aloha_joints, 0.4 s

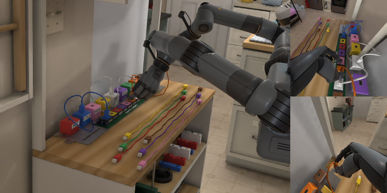R joints 136 115 -122 109 -107 73 -64, 550 -427 152, 58 25 -77, 17 -97 -19, 1, tips 13 34 123, 24 58 125, 6 45 63, -14 43 56. L joints 114 5 -96 47 -91 98 3, 600 -118 51, 64 -7 -76, 27 -91 31, 15, tips 16 -27 123, 26 -73 125, 6 -44 75, -13 -40 66. Torso joints 454. Base. Camera 161 1356 607, 24 -91 -34, -95 -29 8
[1.986, 0.090, -1.679, 0.821, -1.582, 1.716, 0.058, 0.16, 0.016, -0.027, 0.123, 0.026, -0.073, 0.125, 0.006, -0.044, 0.075, -0.013, -0.040, 0.066, 2.366, 2.001, -2.125, 1.907, -1.872, 1.267, -1.119, 0.01, 0.013, 0.034, 0.123, 0.024, 0.058, 0.125, 0.006, 0.045, 0.063, -0.014, 0.043, 0.056, 0.454, 0.000, 0.000, 0.000]

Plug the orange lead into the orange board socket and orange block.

[2.043, 0.080, -1.705, 0.838, -1.624, 1.733, -0.089, 0.12, 0.017, -0.027, 0.123, 0.025, -0.066, 0.125, 0.006, -0.044, 0.075, -0.013, -0.040, 0.066, 2.365, 2.004, -2.124, 1.908, -1.874, 1.266, -1.120, 0.00, 0.021, 0.054, 0.116, 0.022, 0.038, 0.116, 0.006, 0.045, 0.063, -0.013, 0.043, 0.056, 0.454, 0.000, 0.000, 0.001]
